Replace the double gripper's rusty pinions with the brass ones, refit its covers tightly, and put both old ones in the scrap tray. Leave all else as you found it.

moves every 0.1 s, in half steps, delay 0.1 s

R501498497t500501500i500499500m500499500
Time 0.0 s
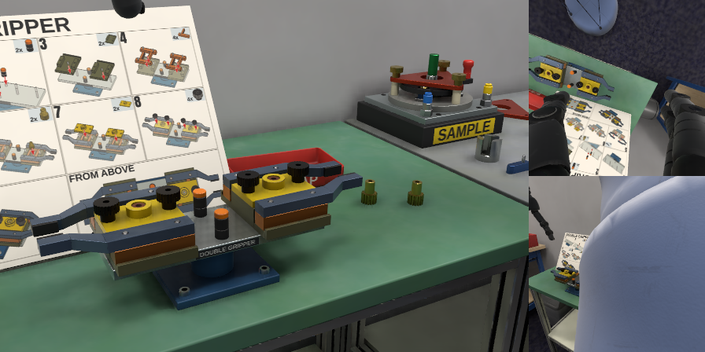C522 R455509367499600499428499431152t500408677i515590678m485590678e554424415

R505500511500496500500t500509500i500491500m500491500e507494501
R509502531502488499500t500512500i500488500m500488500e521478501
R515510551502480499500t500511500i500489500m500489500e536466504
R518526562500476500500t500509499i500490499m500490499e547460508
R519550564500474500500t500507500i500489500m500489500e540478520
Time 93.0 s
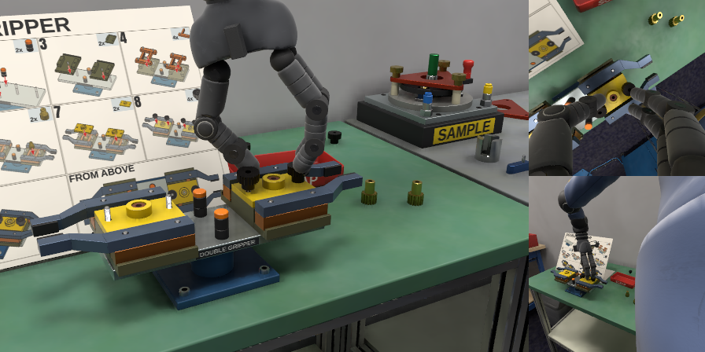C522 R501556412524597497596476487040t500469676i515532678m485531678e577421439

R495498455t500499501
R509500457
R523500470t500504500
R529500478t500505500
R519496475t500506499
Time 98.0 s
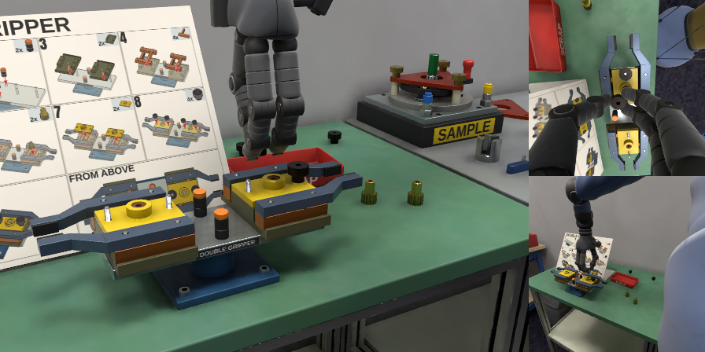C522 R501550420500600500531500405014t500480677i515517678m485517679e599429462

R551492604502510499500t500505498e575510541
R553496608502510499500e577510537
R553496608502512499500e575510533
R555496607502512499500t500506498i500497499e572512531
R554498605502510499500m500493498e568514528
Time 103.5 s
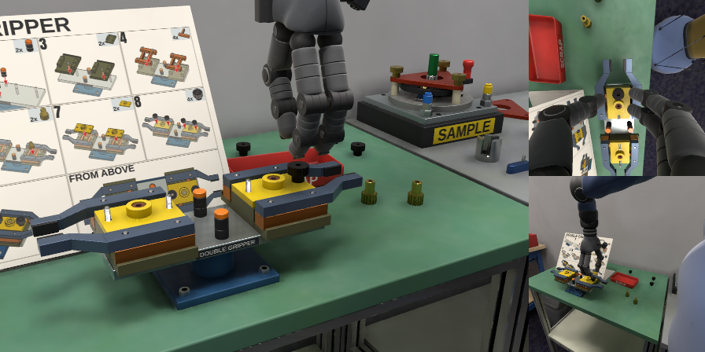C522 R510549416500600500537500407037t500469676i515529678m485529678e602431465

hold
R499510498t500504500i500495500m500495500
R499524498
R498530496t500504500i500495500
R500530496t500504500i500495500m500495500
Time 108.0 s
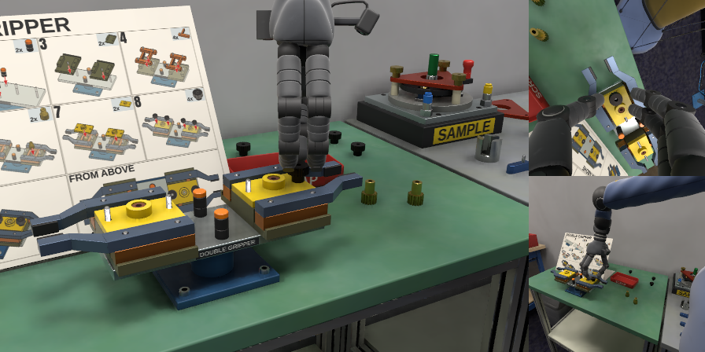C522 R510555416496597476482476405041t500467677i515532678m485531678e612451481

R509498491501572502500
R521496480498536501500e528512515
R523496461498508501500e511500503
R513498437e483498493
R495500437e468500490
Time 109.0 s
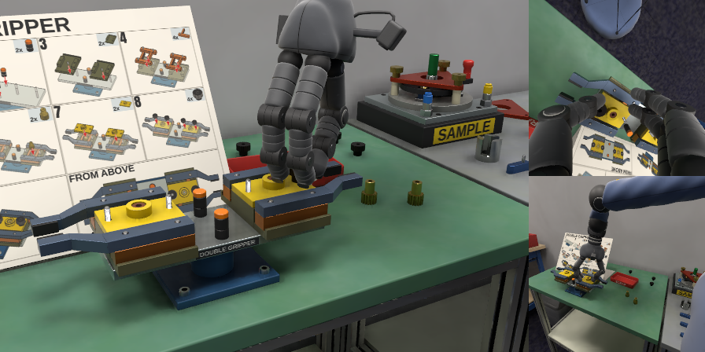C522 R511556409488597478452475416041t500468676i515532678m485531678e613454483

R470498524t500498500
R463500510
R464500496t500504499
R469498482e469496487
R470496481t500507499
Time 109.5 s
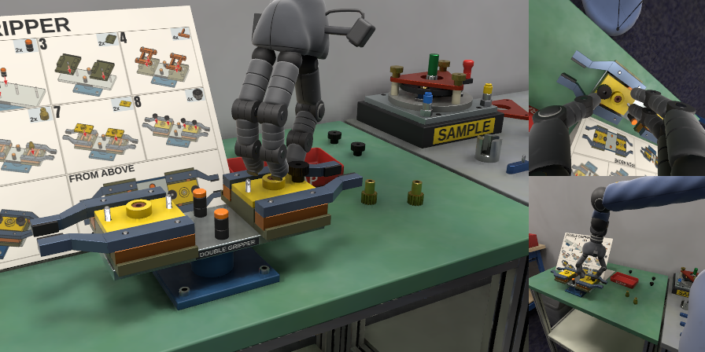C522 R503556413488597478452476416048t500461677i515532678m485531678e607454482

R471494492t500509499
R491492513t500508499
R529494535t500502500
R561496527t500499500e565504523
R576498495t500497500e560500516
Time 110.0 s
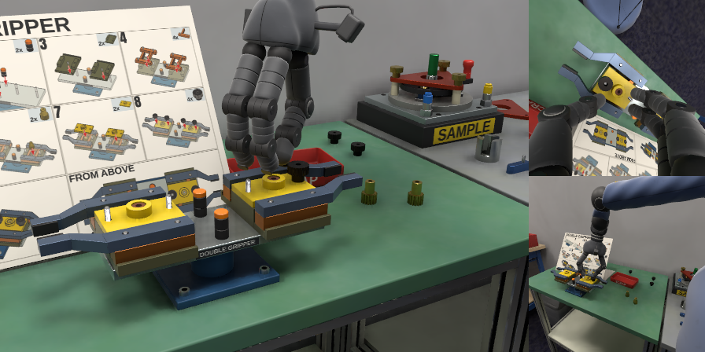C522 R506555417488597478453475416040t500469676i515532678m485531678e613454483

R560498456
R527498430
R494500436
R477502469
R478502505
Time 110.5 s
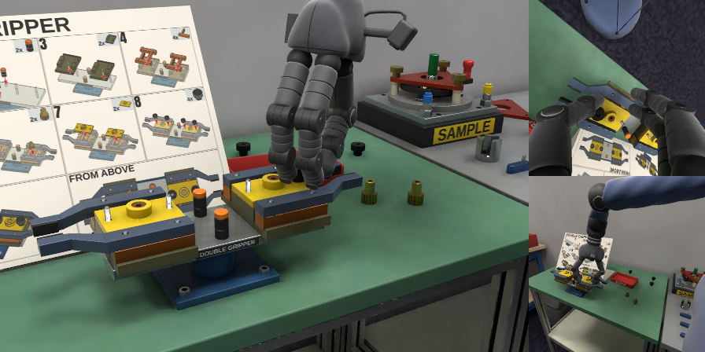C522 R512555405488597479453476415042t500467676i515532678m485531678e611453482

R493500526
R497498533t500499501e517504507
R484498535e508500503
R470500524
R464500509
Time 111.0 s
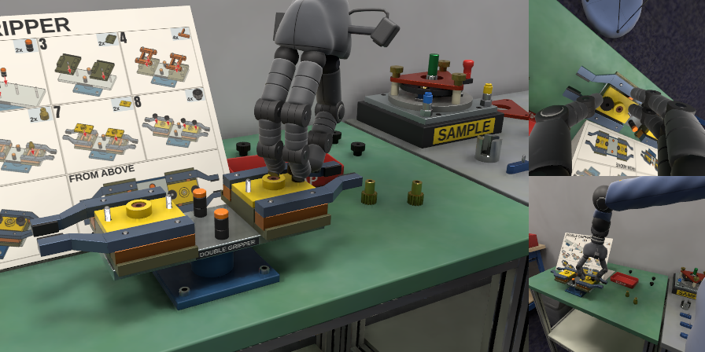C522 R509556413488597478452475416045t500464677i515532678m485531678e612454483

R463498494
R466498482t500506499
R468496481t500508499
R472494494t500509498
R491492513t500508498
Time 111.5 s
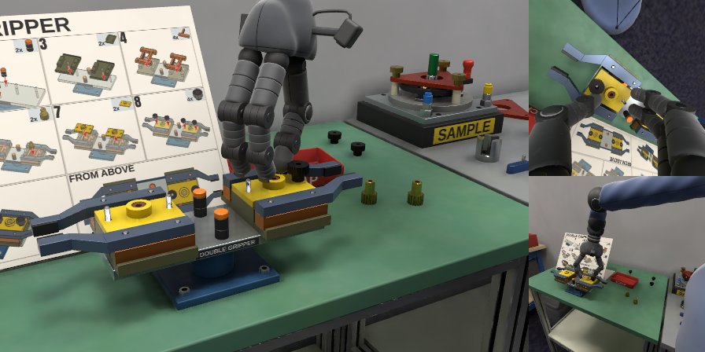C522 R499555412488597479453476415041t500468677i515532678m485531678e605454481

R531494534t500501499e543502514
R561496527t500498500e567502522
R575496493t500497501e561504518
R559498457e529502508
R525498431e488496495
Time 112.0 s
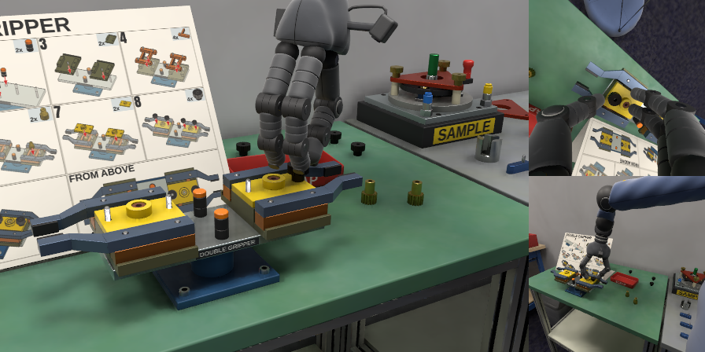C522 R513555413487597479453475415042t500467676i515532678m485531678e617454484

R494498436
R477502469
R479504504
R494502528
R498498535
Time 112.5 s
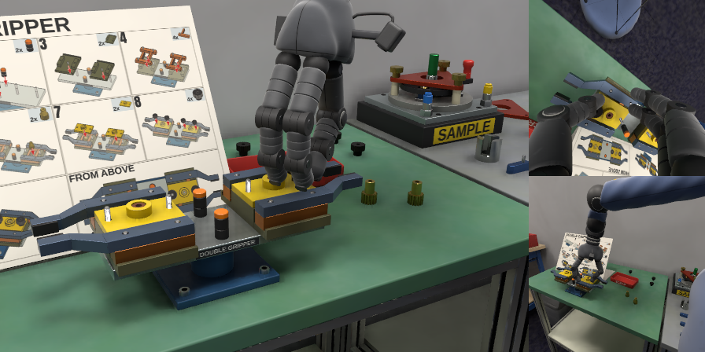C522 R511556407488597479452476416040t500469676i515532678m485531678e612453483

R483498533t500497500
R469498523t500499500
R463500510
R464498496
R468498481t500506499e469496487
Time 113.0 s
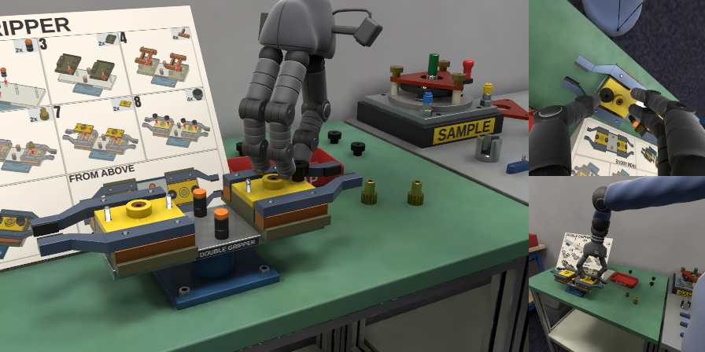C522 R504556413488597478452475416048t500461677i515532678m485531678e609454482

R470496481t500508499
R472494494t500509499
R478492505t500508499
Rt500501499
R497498499t500498500
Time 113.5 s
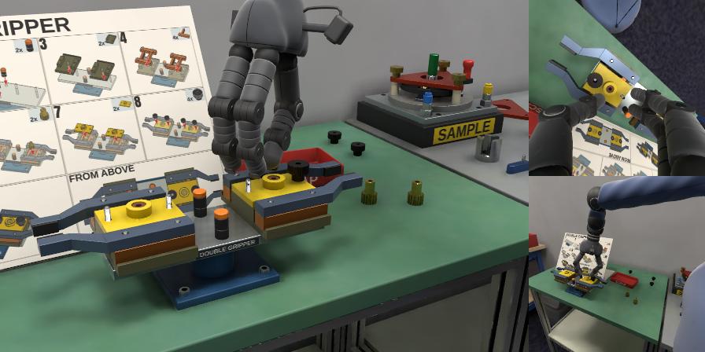C522 R498555413488597478453475415039t500470676i515532678m485531678e604453480

hold
hold
hold
R528498519
R558498533502500499500
R575496511e565502521
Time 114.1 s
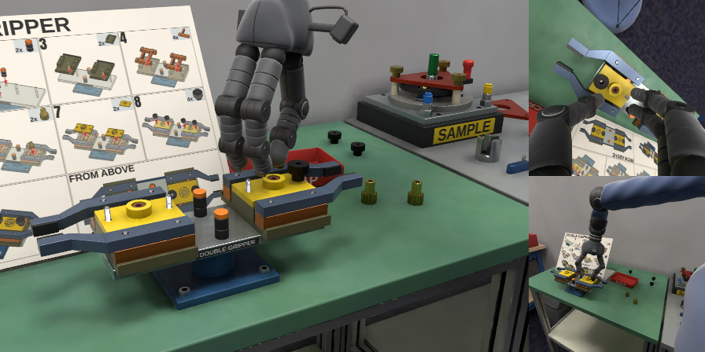C522 R504555417488597479453476415042t500467676i515532678m485531678e611454483

R570496471e546496510
R540498437e507496501
R507498427e473496491
R484502455e466500490
R475504490e479506498
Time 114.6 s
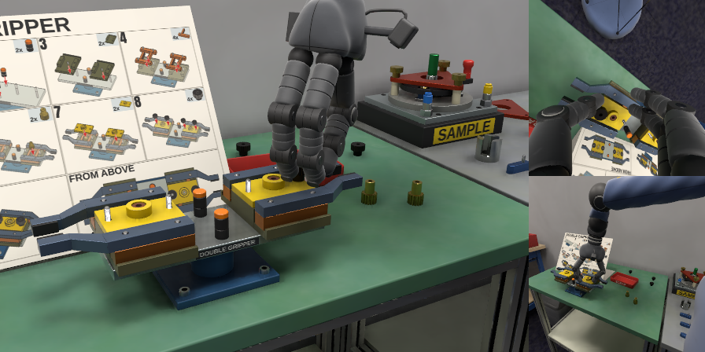C522 R512555405488597480453477415042t500467676i515532678m485531678e611452482

R486502521e504510507
R498500532e519510511
R490498534e513508509
R474498529e499506503
R463498516t500501500e486504498
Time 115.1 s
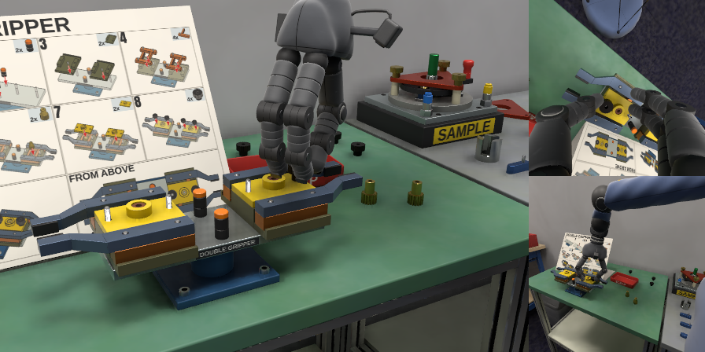C522 R510555411488597479452476416044t500465677i515532678m485531678e613453483

R462498501e478504496
R466498486e471502492
R469498478t500506499e470502490
R471496488t500508499e478502493
R479492506t500509499
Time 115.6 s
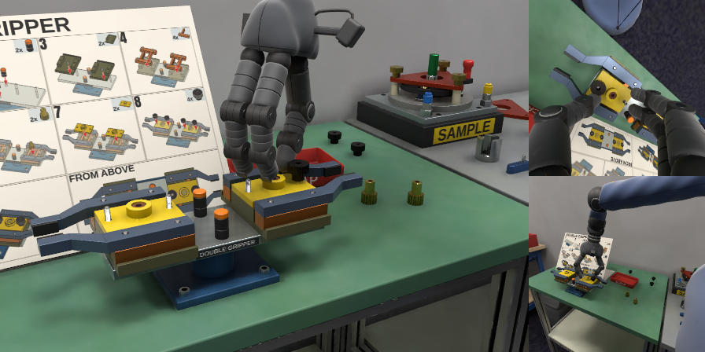C522 R500555412489597479453476415043t500466677i515532678m485531678e605453480

R514494527t500504499
R551498534t500499500
R572498508e566506524
R570496471e548500514
R540496437e504496500
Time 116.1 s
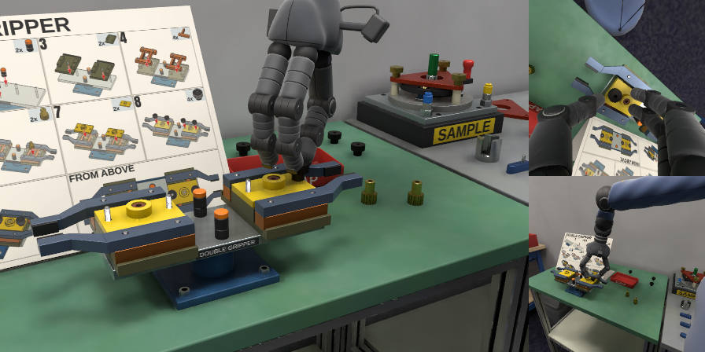C522 R512555414488597479453476415041t500468676i515532678m485531678e616453484

R507498427t500499500e473496491
R483502453e466500490
R475504490e480506497
R486500521
R498498532
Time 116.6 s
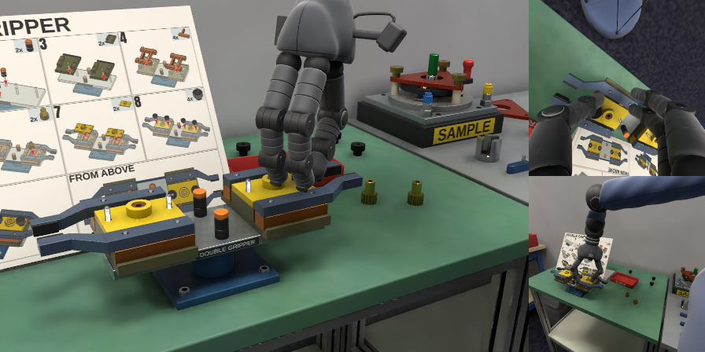C522 R511556406489597479452476415040t500469676i515532678m485531678e611453482

R489498535
R474498529
R465500516t500501500
R462500501
R464498487t500505499
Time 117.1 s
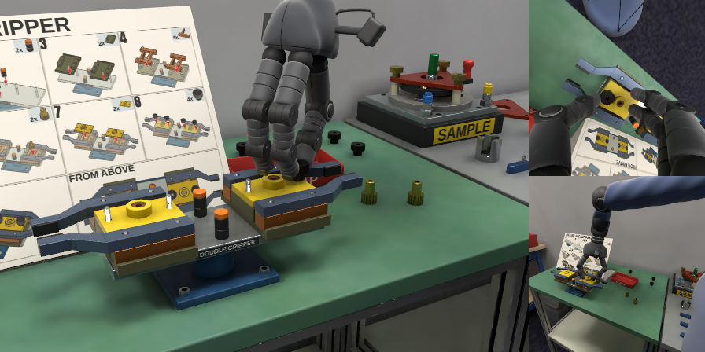C522 R505556413489597479452476416047t500462677i515532678m485531678e609454482

R469496480t500507499e472498490
R471494488t500509499e478498493
R479492506t500509499e493502499
R514494527t500504499e529506512
R551498534t500499500e562508525
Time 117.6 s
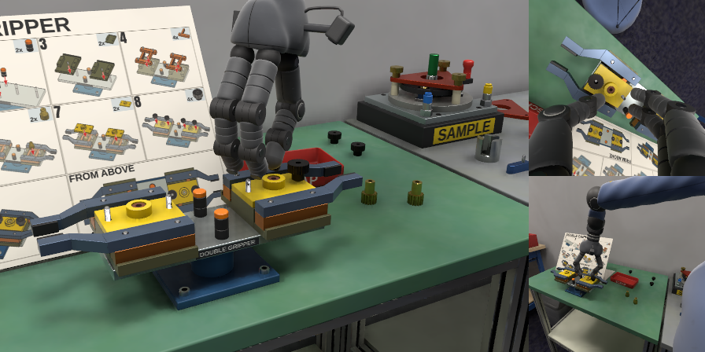C522 R500555414489597479452476415039t500470676i515532678m485531678e607453481

R572496508t500497500e566506524
R569496472e546502515
R541498439e507498501
R507498427e473496491
R483502453e466498490
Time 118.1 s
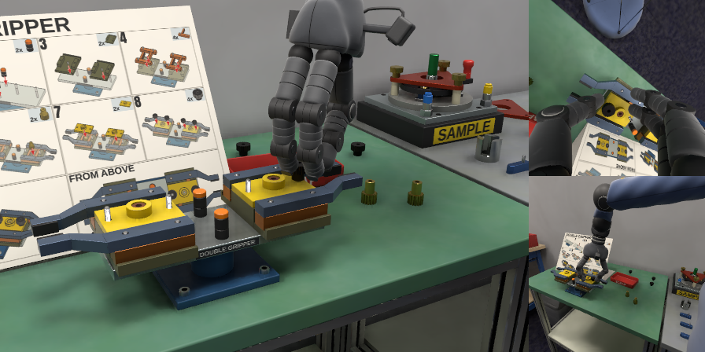C522 R513555406488597479453476415042t500467676i515532678m485531678e613452483

R475504490
R486502521
R498498532
R490496534t500498501
R475498531t500498501
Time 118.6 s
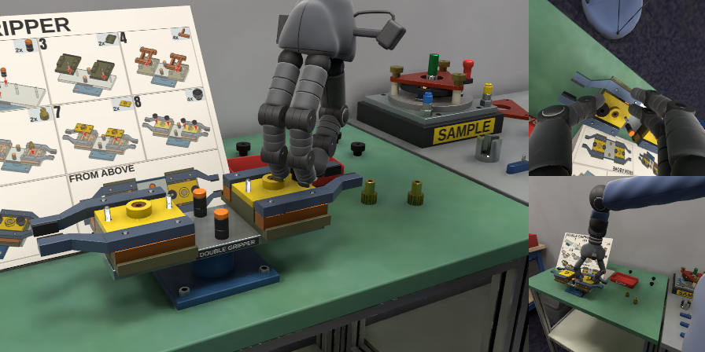C522 R511555410488597479452476416043t500466677i515532678m485531678e613453483

R463500516
R461500502
R466498486t500505499
R469496478t500507499
R471494488t500508498e478498491
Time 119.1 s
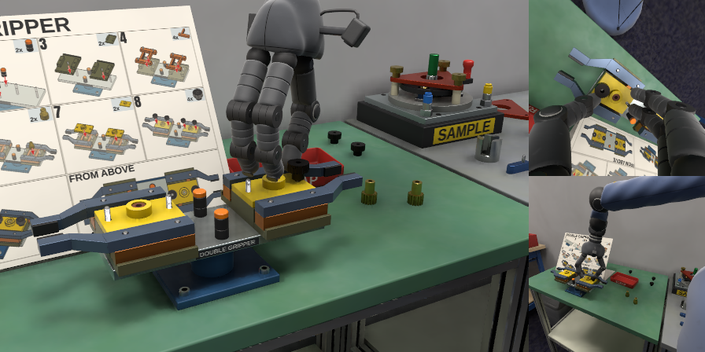C522 R502556412489597479453476415047t500462678i515532678m485531678e606453481

R474492502t500509498e488498495
R485494505t500504499e498502501
R495498503t500499500
hold
hold
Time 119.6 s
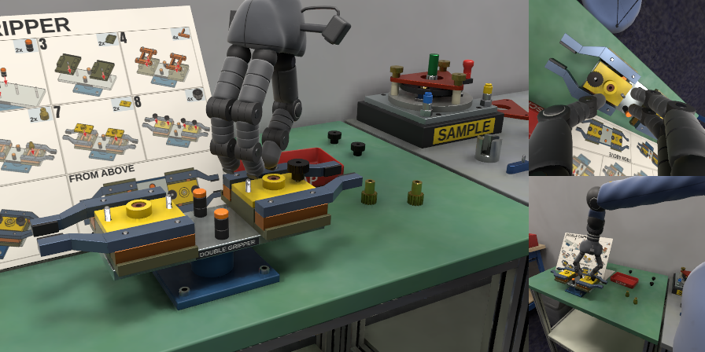C522 R498555413488597479453476415040t500469676i515532678m485531678e604453480

R529498517
R558498531
R576496508e569506525
R570496471e548500514
R541496439e506496499
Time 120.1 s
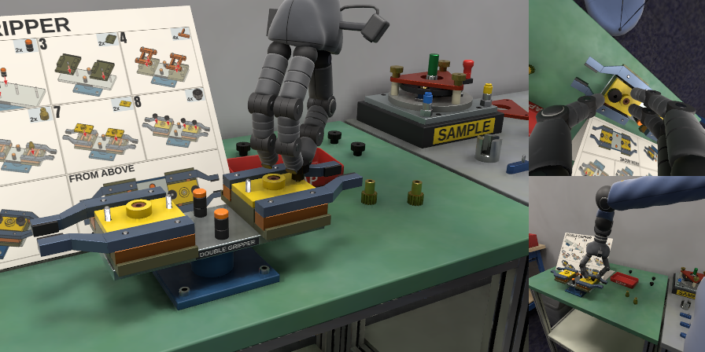C522 R512555414488597479453476415041t500468676i515532678m485531678e616453484

R507498427e473496491
R484502452499500498500e466500490
R475504490e480506497
R486502521
R498500532
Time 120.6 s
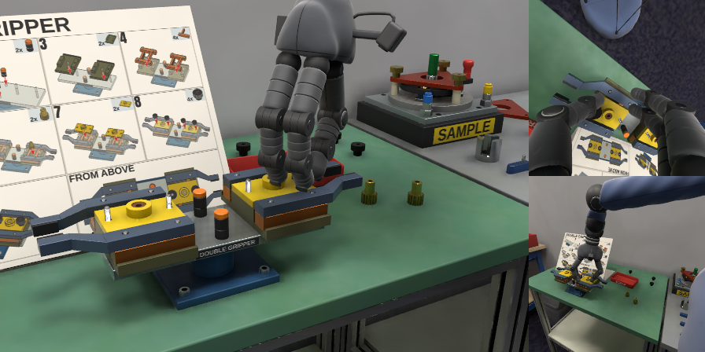C522 R510556406488597479452476416040t500468676i515532678m485531678e611452482

R491498536t500497501
R475498531
R463498516
R462498501
R466498486t500505499
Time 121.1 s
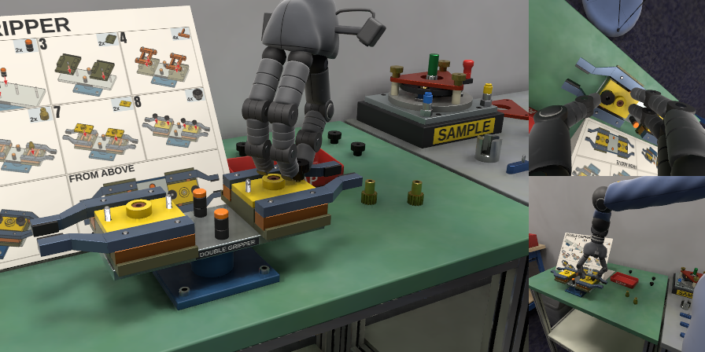C522 R505556413489597479452476416048t500461677i515532678m485531678e610454482

R469498478t500507499e469496489
R471496488t500509499
R478492505t500510499
R514494527t500504499
R551496534t500499500
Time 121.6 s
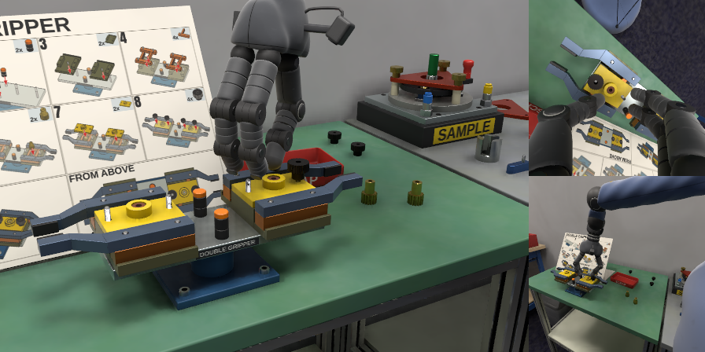C522 R500555414489597479452476415039t500470676i515532678m485531678e607453481

R573496510
R570498471e547498512
R541498439
R507498427t500499500
R483502453
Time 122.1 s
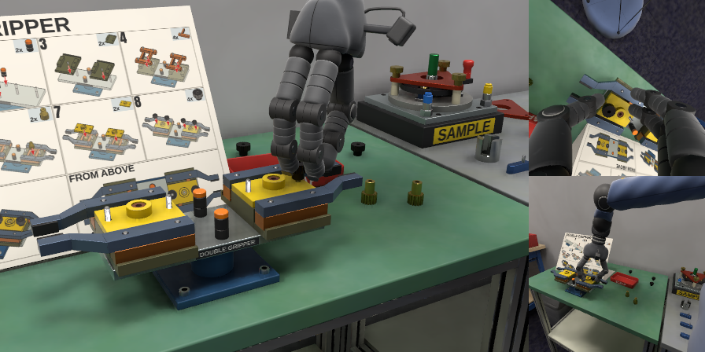C522 R514555406488597479452476415041t500468676i515532678m485531678e613452483

R475504490
R486500521
R498498532
R490498534
R474498529
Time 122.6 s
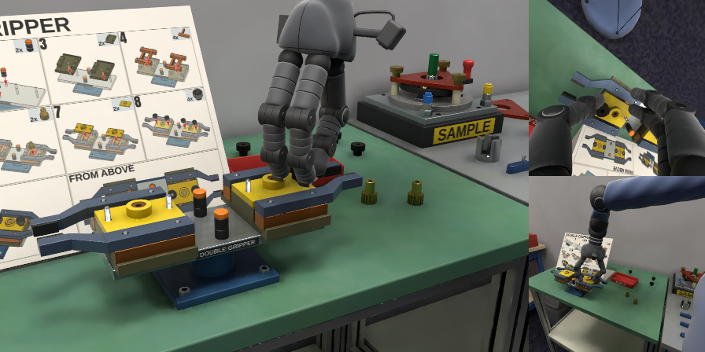C522 R511556410488597479452475416043t500466677i515532678m485531678e613454483

R463500516t500501500e486498494
R461498502
R466496486t500505499
R470496477t500507499
R473496487t500507499
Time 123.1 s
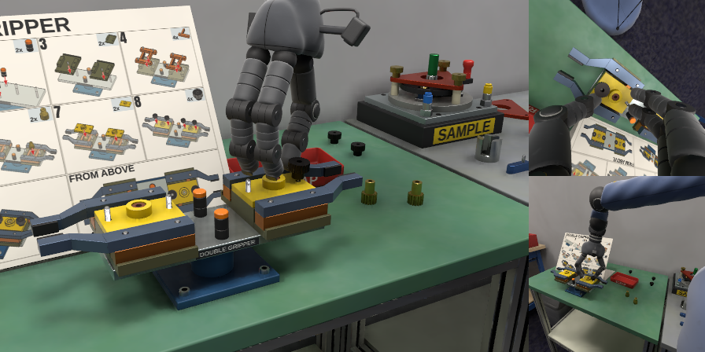C522 R501555412489597479452476415046t500463677i515532678m485531678e606453480

R480494506t500507499
R513494529t500502500
R549498535t500499500e561504523
R572498508t500498500
R570496471t500498500
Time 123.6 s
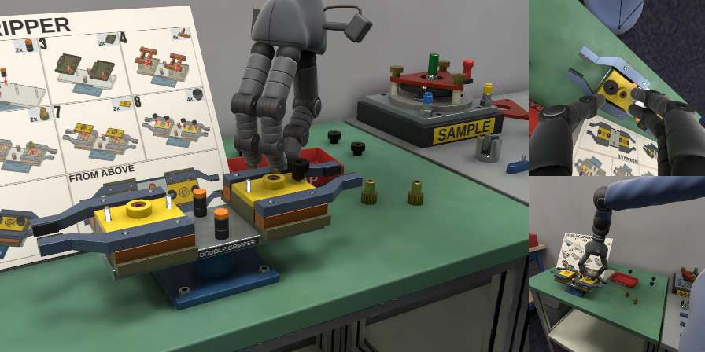C522 R508555416488597478452475416041t500468676i515532678m485531678e615453483

R541496439
R507498427e472492490
R483502453
R475502490
R486502521
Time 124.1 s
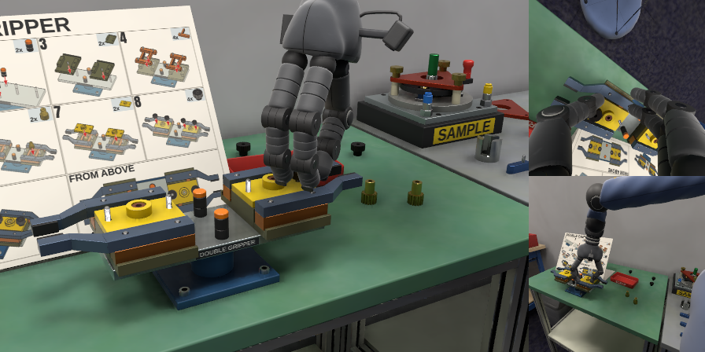C522 R511555405488597479452476415041t500467676i515532678m485531678e611452482

R499500534
R492498533t500498501
R476500528
R466500513t500499500
R464500500t500502500
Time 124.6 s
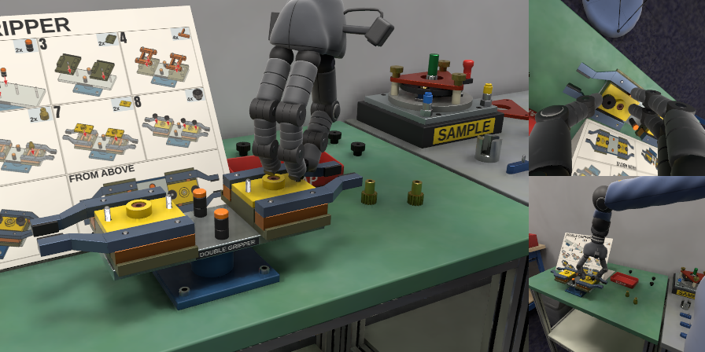C522 R507556413488597479452476416046t500463677i515532678m485531678e611454483

R466498486e472498490
R469498478t500506499
R471496488t500507499
R480494506t500507499
R514494527t500502499
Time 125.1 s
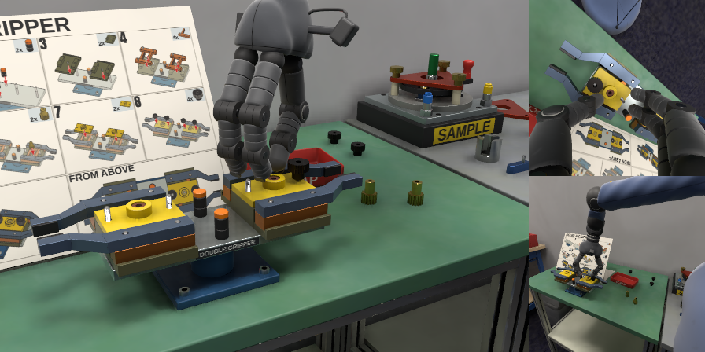C522 R499555412489597479452476415041t500467677i515532678m485531678e605453480

R548498536t500499500
R558498522e560504521
R546498497502494499500
R520500486510460497500
R499502489515428495500e446458460
